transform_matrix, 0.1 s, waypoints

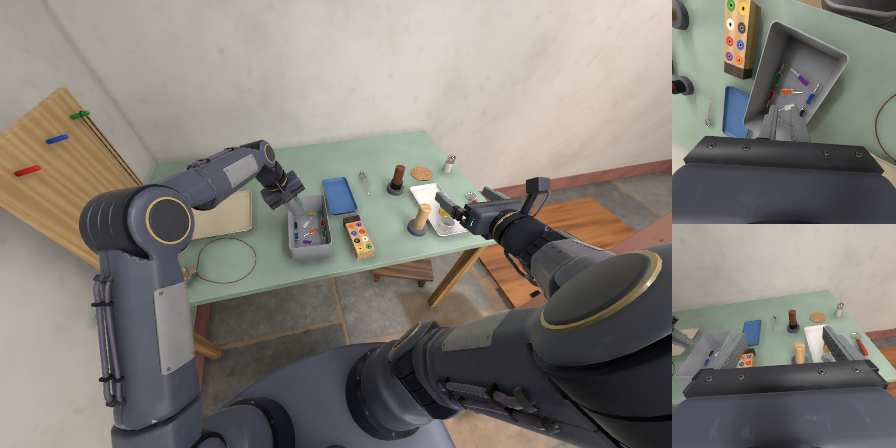R 330 -435 325, 95 -13 -30, -15 -99 -3, 110. L 570 -81 158, 1 -34 -94, -14 93 -34, 17. Camera 45 -26 708, 60 -21 -77, -32 -95 0
right matrix: 0.289 -0.151 0.945 0.330 -0.075 -0.988 -0.135 -0.435 0.954 -0.032 -0.297 0.325; gripper: 0.110
left matrix: -0.990 -0.142 0.006 0.570 -0.135 0.930 -0.342 -0.081 0.043 -0.339 -0.940 0.158; gripper: 0.017

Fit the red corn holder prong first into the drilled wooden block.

right matrix: 0.288 -0.150 0.946 0.330 -0.074 -0.988 -0.134 -0.434 0.955 -0.031 -0.295 0.325
left matrix: -0.997 -0.070 0.026 0.576 -0.075 0.954 -0.289 -0.096 -0.005 -0.290 -0.957 0.150; gripper: 0.009
